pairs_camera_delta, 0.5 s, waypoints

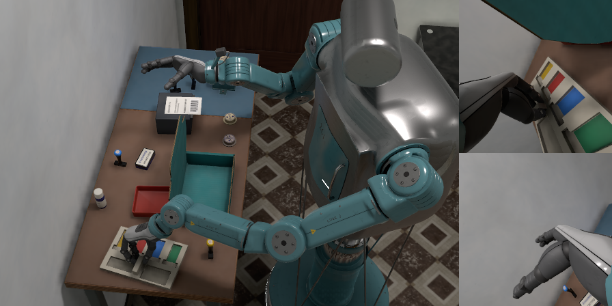R -197 -206 1513, -80 43 -42, -60 -52 61, 96, tips 15 -12 123, 21 106 124, 4 106 125. L -239 281 1494, -8 85 52, 97 18 -15, 9, tips 15 -32 125, 23 -55 126, 4 -57 125. Base. Camera 2213, 0 -63 -77

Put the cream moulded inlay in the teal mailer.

R: position x=+0 y=+0 z=+0 | L: position x=+1 y=-10 z=-12 rotation rx=+0.0 ry=+0.1 rz=+0.0 grip=-9 thumb thumb_x=+2 thumb_y=-24 thumb_z=-9 index index_x=-3 index_y=+15 index_z=-6 middle middle_x=+0 middle_y=+6 middle_z=-3
